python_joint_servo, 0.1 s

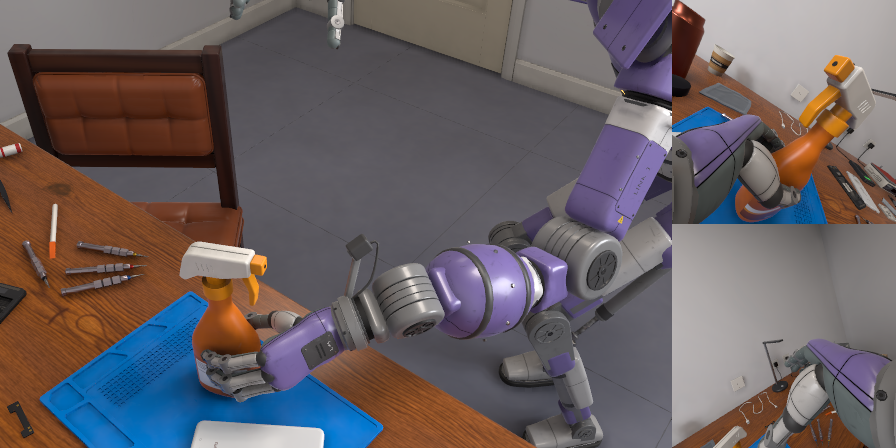R joints 139 7 -85 93 -148 61 -49, 600 216 381, 39 76 -51, 91 -24 34, 96, tips 15 -13 123, 21 106 124, 4 107 125, -13 107 121. L joints 58 24 19 78 37 -36 54, 699 442 82, 82 -47 -34, -50 -87 -1, 45, tips 15 -14 124, 20 -74 125, 4 -73 125, -13 -72 121. Torso joints 299. Camera 628 1025 748, -8 -76 -64, -99 11 0
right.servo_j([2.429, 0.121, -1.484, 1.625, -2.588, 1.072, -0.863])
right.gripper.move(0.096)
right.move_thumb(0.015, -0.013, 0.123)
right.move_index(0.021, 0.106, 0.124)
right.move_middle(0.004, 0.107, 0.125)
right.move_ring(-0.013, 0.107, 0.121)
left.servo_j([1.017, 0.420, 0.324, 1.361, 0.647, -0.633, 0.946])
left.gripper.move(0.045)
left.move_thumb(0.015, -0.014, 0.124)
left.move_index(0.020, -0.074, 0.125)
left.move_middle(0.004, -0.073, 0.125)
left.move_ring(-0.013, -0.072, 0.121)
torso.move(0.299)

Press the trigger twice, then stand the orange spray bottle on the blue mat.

right.servo_j([2.428, 0.121, -1.484, 1.624, -2.588, 1.071, -0.863])
right.move_thumb(0.015, -0.012, 0.123)
right.move_middle(0.004, 0.106, 0.125)
left.servo_j([1.012, 0.419, 0.324, 1.356, 0.650, -0.626, 0.942])
left.gripper.move(0.030)
left.move_thumb(0.017, -0.047, 0.116)
left.move_index(0.020, -0.058, 0.122)
left.move_middle(0.004, -0.061, 0.122)
left.move_ring(-0.013, -0.068, 0.120)
